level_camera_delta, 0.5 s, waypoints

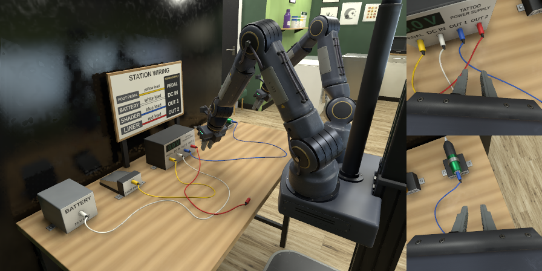R 295 424 1390, -31 88 36, 76 0 65, 24. L 9 481 1004, -26 89 38, 83 0 56, 24. Base. Camera 1398, 0 39 92, 100 1 0

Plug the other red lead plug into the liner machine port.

R500500499500500500500 L560501351499571500500 B500500500
